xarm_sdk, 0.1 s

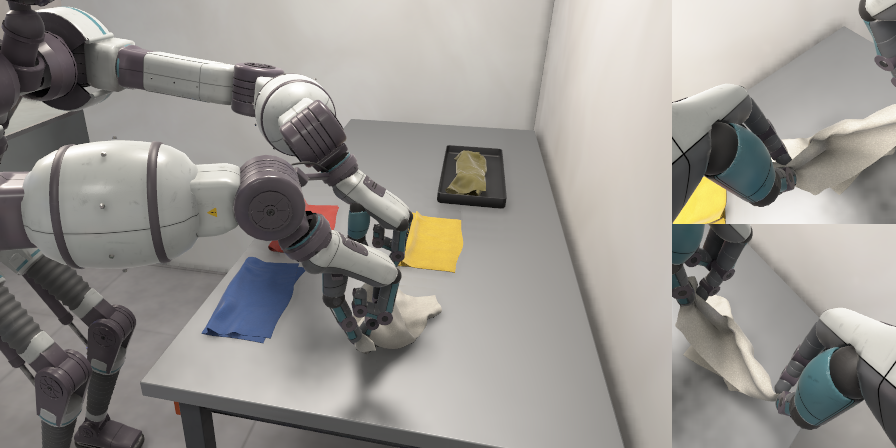R 917 -362 958, 1 0 -100, 92 39 1, 0, tips 17 50 151, 25 66 153, 9 56 79. L 912 -183 954, 0 -1 -100, -100 -4 0, 0, tips 23 -48 152, 26 -68 153, 9 -56 79. Base. Camera 1038 -983 1435, -22 87 -44, 97 24 0
right.set_servo_cartesian([917.3, -362.0, 958.1, 179.6, -0.1, 112.8])
right.set_gripper_position(0)
right.move_thumb(17.4, 50.4, 151.2)
right.move_index(25.4, 65.5, 153.2)
right.move_middle(9.1, 55.6, 78.6)
left.set_servo_cartesian([912.2, -183.4, 954.5, -180.0, -0.4, -87.8])
left.set_gripper_position(0)
left.move_thumb(22.9, -48.4, 151.8)
left.move_index(25.6, -67.9, 153.1)
left.move_middle(9.1, -55.5, 79.0)
base.move(0.0, 0.0, 0.0)

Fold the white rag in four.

right.set_servo_cartesian([920.6, -359.8, 968.3, 179.1, 0.0, 111.2])
right.move_thumb(23.5, 68.6, 144.4)
right.move_index(27.9, 48.3, 145.3)
right.move_middle(9.1, 56.1, 79.2)
left.set_servo_cartesian([915.9, -179.9, 968.4, -179.2, -0.4, -88.7])
left.move_thumb(23.6, -66.3, 144.8)
left.move_index(28.2, -50.6, 146.0)
left.move_middle(9.1, -55.3, 79.2)
